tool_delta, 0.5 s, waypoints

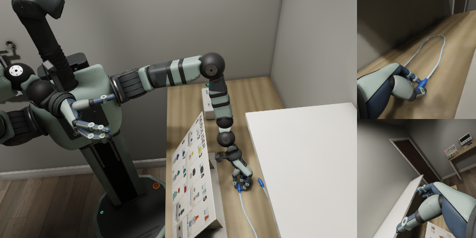R -198 375 411, 100 2 5, 5 11 -99, 81, tips 13 -10 103, 18 89 104, 3 90 105, -11 90 102. L 130 942 540, -26 86 -44, -91 -6 41, 5, tips 13 -26 104, 13 -51 105, 5 -37 57, -8 -34 51. Base. Camera 1755, -8 70 71, 99 12 0

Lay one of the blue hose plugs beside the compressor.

R500500501500500500500 L474519472479483515495t500495499i500504499m500500499r500499500 B500500500
